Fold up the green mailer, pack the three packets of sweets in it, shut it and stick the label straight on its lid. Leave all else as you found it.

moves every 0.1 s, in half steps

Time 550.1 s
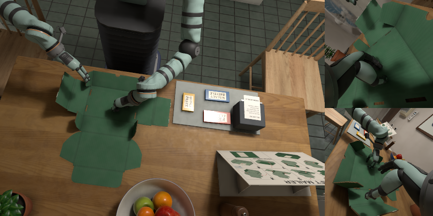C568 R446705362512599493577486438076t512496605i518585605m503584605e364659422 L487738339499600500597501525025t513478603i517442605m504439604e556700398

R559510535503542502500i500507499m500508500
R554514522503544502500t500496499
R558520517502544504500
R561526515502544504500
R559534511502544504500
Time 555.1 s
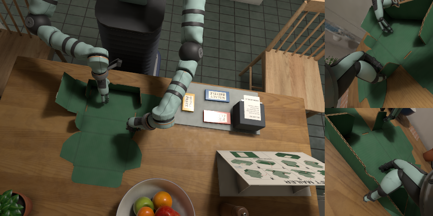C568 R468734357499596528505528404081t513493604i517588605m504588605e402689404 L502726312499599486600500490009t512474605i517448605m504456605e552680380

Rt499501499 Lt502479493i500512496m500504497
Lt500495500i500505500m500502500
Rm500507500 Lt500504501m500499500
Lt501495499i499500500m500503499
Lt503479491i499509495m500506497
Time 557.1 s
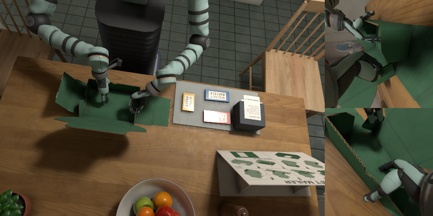C568 R468734357499596528505528404081t514493603i517588605m503590605e402689404 L503727332493572431600500490000t510465603i518456604m502456604e570707413

Rt500501500 L500532519490500501500
L499534516490500501500
Rm500511498 L501532510488500500500
L501528506486500500500
L502522501483500501500m502511495
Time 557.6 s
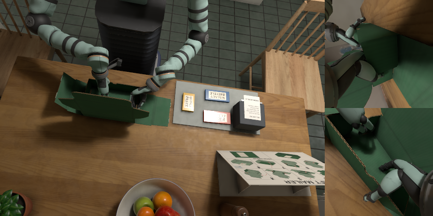C568 R468734357499596528504528404081t514494603i517588605m504590605e402689404 L503731336492561421599500490000t509465603i518456604m502456604e570711424

L501520498483500501500
L501520498490500501500
Rt499501500 L501518498498498499500
L499518497501498498500
hold
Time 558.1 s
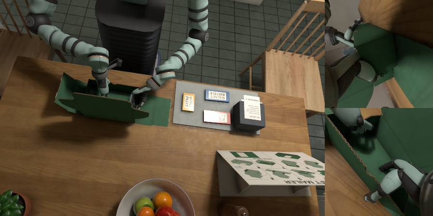C568 R468734357499596528504528404081t513495603i517588605m504589605e402689404 L503731336492555417599500490000t508465603i518456604m501456605e571711427

Rm499512498
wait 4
Rt501500500
hold
hold
Rm499513498
hold
hold
L498516496
R496510502507494500500t499506503i500496501m500501501 L499516494
R497482508500478493500t499505502i500490501m500491501
R496452510493464489500t499503501i500489500m500488500
R492432509490458486500t500498499m500489499
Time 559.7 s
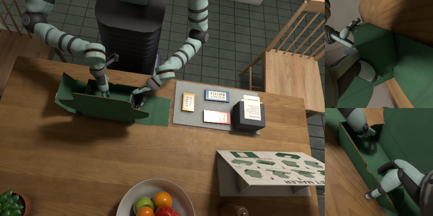C568 R467729359499597524520524405069t513499605i517578606m503583606e397688405 L503731336491556417599500490000t508465603i518456604m501456604e571712427

R487426509488456485500i500493499m500490499
R482430505485456486500i500489500m500488500
R476436501485458486500i500495500m500488500
R467440496485458486500i500495500m500495500
R457444489485456486500i500497500m500495500
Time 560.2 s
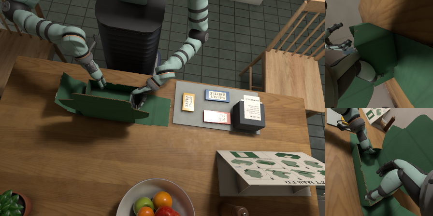C568 R462711359504599509559505419059t513496604i517568605m503567605e383679409 L503731336491555417599500490000t508465603i518456604m501456604e571711427

R447448479485456486500t500513501i500493499m500498499
R442454473485458486500t500502500i500499500m500499500
R439468473485460486500t500506500i501500500m500499500
R436480474482458487500t500507500
R435494476482458487500t500512500
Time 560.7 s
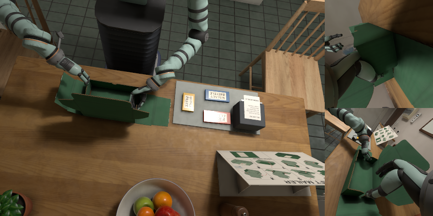C568 R446700353516599498585485450049t513503605i518564605m503565605e372673418 L502731336492555417599500490000t508465603i518456604m501456604e571711427

R434504477484458488500t500504500i500497500m500499500
R432510481484458488500t501516498i499488498m500494499
R427514485484460485500t500502500i499501500m501500500
R419520494485470483500t499503500m500501500
R411530503487482480500i500507501m500503501
